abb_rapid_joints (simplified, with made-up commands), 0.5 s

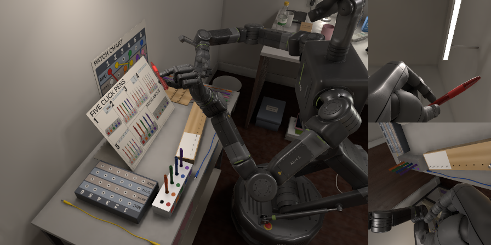R joints 78 46 -68 87 146 -66 85, 488 -61 1047, -37 87 32, 22 41 -88, 4, tips 15 33 124, 16 61 125, 6 43 75, -10 40 66, -21 39 60. L joints 53 31 -30 110 -72 -56 72, 584 293 1246, 83 51 23, 22 9 -97, 0, tips 15 -37 125, 16 -56 126, 6 -44 67, -10 -42 59, -22 -41 53. Torso joints 228. Base. Camera 441 916 1695, 10 -71 -70, -99 -14 0
T_ROB_R: MoveAbsJ [78.4,46.0,-68.5,86.8,145.6,-65.8,85.5], v10, fine, tool0;
T_ROB_R: g_MoveTo 4.0;
T_ROB_R: Set_thumb [14.8,32.8,124.3];
T_ROB_R: Set_index [15.9,60.5,125.2];
T_ROB_R: Set_middle [6.4,43.2,74.6];
T_ROB_R: Set_ring [-10.1,39.9,65.9];
T_ROB_R: Set_little [-21.0,38.7,59.7];
T_ROB_L: MoveAbsJ [52.6,31.4,-30.2,109.7,-71.5,-56.4,72.1], v10, fine, tool0;
T_ROB_L: g_MoveTo 0.0;
T_ROB_L: Set_thumb [15.5,-37.2,124.9];
T_ROB_L: Set_index [16.0,-56.1,125.9];
T_ROB_L: Set_middle [6.4,-43.8,66.7];
T_ROB_L: Set_ring [-10.4,-41.8,58.8];
T_ROB_L: Set_little [-21.8,-41.0,53.3];
Set_torso [227.5];
Set_base [0.0,0.0,0.0];

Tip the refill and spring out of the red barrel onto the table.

T_ROB_R: MoveAbsJ [78.2,45.9,-68.5,86.7,145.6,-65.9,85.4], v10, fine, tool0;
T_ROB_R: g_MoveTo 4.3;
T_ROB_R: Set_thumb [15.0,33.0,124.4];
T_ROB_R: Set_index [15.9,60.6,125.2];
T_ROB_R: Set_middle [6.4,43.1,74.6];
T_ROB_R: Set_ring [-10.2,39.9,65.7];
T_ROB_R: Set_little [-21.2,39.5,58.9];
T_ROB_L: MoveAbsJ [65.3,43.3,-50.5,108.0,-137.8,-75.4,105.6], v500, fine, tool0;
T_ROB_L: Set_thumb [16.6,-44.3,122.8];
T_ROB_L: Set_index [17.1,-49.2,123.8];
T_ROB_L: Set_middle [6.4,-43.7,67.0];
T_ROB_L: Set_ring [-10.1,-41.6,59.0];
T_ROB_L: Set_little [-21.4,-41.0,53.2];
